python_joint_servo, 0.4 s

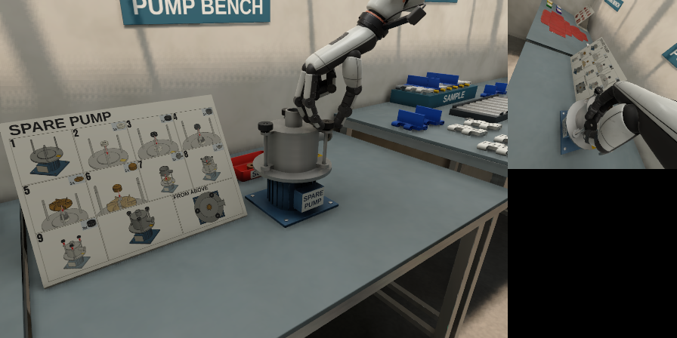R joints 4 4 123 37 40 -89, 561 73 225, -2 0 -100, 77 64 -1, 22, tips 18 44 176, 33 85 176, 9 89 177, -14 59 81, -31 59 73. Torso joints 542. Base. Camera 215 708 426, 61 -68 -41, -75 -66 -1
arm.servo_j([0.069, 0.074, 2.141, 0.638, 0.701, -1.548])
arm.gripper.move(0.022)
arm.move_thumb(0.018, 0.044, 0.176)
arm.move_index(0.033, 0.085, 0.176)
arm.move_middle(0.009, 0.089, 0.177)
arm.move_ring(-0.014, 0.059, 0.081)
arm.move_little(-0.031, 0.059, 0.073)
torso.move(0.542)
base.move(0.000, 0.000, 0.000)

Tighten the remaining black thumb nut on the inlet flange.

arm.servo_j([-0.008, 0.003, 2.222, 0.530, 0.450, -1.042])
arm.gripper.move(0.006)
arm.move_thumb(0.027, 0.074, 0.166)
arm.move_index(0.032, 0.077, 0.173)
arm.move_middle(0.009, 0.076, 0.172)
arm.move_ring(-0.015, 0.061, 0.079)
arm.move_little(-0.031, 0.059, 0.072)
